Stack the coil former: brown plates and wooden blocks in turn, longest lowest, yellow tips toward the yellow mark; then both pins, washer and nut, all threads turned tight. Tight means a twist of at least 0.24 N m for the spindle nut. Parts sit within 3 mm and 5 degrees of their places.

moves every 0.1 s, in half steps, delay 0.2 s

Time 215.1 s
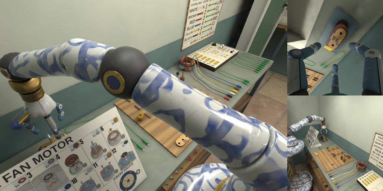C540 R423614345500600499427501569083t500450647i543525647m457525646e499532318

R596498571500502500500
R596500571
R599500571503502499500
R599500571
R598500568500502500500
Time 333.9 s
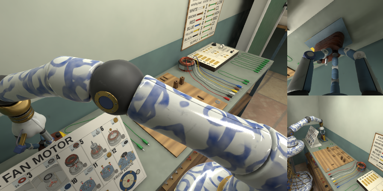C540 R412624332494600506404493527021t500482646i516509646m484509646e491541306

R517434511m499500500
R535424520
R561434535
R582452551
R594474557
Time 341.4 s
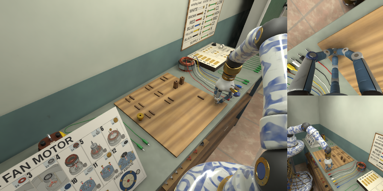C540 R606649416500600500404500528012t500487647i512507647m486508647e588537354

Rt500503498i496497497m505498497
Rt500506496i491495494m509495494
Rt500506496i490494494m510494494
hold
hold
R500484500
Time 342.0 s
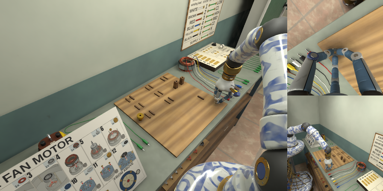C540 R606649416500600500404500528012t500488647i512507647m486508647e588537354

R500466500
R498442499
R495424497
R483404494
R470394489
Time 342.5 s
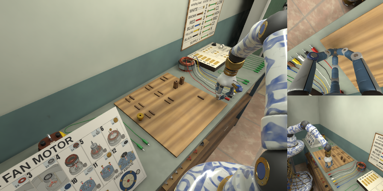C540 R605635416500600500404500528012t500487647i512507647m486508647e587530351

R449398485499502502500
R432410479499504502500
R415426473498506499500
R402444468498508499500
R391464467497508501500
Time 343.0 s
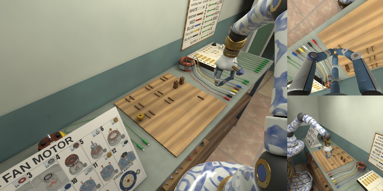C540 R590612411500600500405500531012t500487647i512507647m486508647e577512340

R388478465499510502500
R388490465499510502500
R387496463499510502500
R386500464497510501500
R386500464497510501500
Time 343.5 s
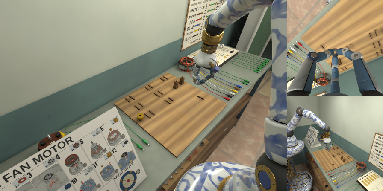C540 R560607401500600500408500539012t500488647i512507647m486508647e564502331

R387500463500510500500
R388498464500510500500
R388498465499510502500
R388500465499510502500
R387500463499510502500
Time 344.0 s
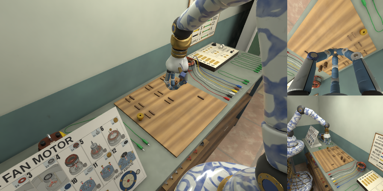C540 R529607391500600500412500548012t500488647i512507647m486508647e551500326

R386500460499510502500
R388498461499510502500
R390498460500510500500
R390498456500510500500
R389500453499510502500
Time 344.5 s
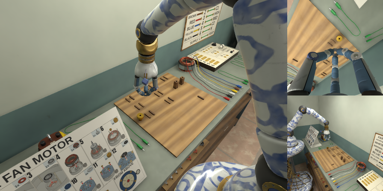C540 R495607379500600500418500557012t500488647i512507647m486508647e537502322

R391500454499510502500
R392500452499510502500
R394500448500510500500
R395498447502510501500
R396498445501510503500
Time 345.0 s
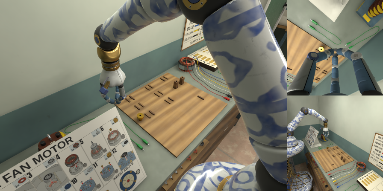C540 R469607367500600500423501564012t500488647i512507647m486508647e523508318

R397500443499510502500
R397500441499508502500
R397502441499506502500
R400504440500506500500
R401508443
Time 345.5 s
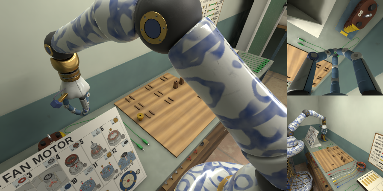C540 R438607349500600500429500571012t500488647i512507647m486508647e507518313

R410512448501502503500
R424516455501502503500
R447520471
R468524484499500502500
R488516494
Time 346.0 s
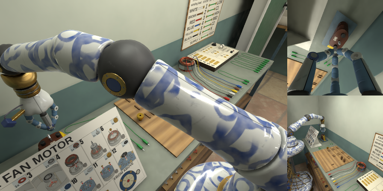C540 R418611337500600500431500572012t500488647i512507647m486508647e493537308

R496504498
hold
hold
R499508502
R499516502
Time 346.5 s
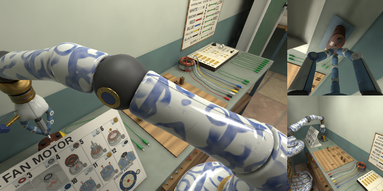C540 R417613337500600500431500572012t500488647i512507647m486508647e492540308

R499518502
R500516500
hold
R500502500
hold
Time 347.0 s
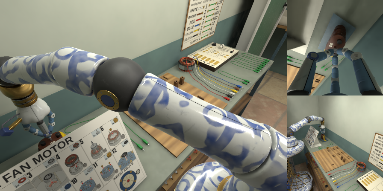C540 R416616337500600500431500572012t500488647i512507647m486508647e492541308

hold
R500508500
R500518500
R500524500
R500524500
R500522500
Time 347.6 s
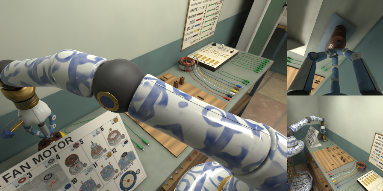C540 R416620337500600500431500572012t500487647i512507647m486508647e491542308

R500516500
R500508500
hold
hold
hold
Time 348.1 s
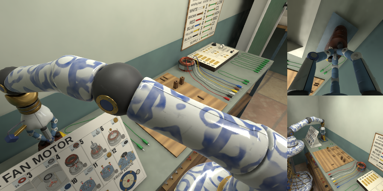C540 R416623337500600500431500572012t500487647i512507647m486508647e491544309

Rt500506497i491495495m509495495
Rt500502498i496498497m505497497
Rt500497499i501501499m500500499
Rt500496500i503502500m499501500
Rt500496500
hold
Rt500499500i501501500
hold
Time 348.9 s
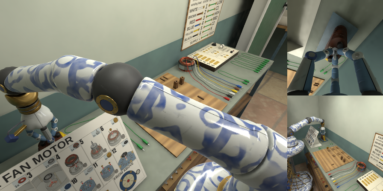C540 R416623337500600500431500572017t500483646i514508647m486508647e491544309

hold
R503478499t500495500i505503500m495503500
R505454503t500489500i510506500m490506500
R516430508t500489500m490506500
R528414516500496500500
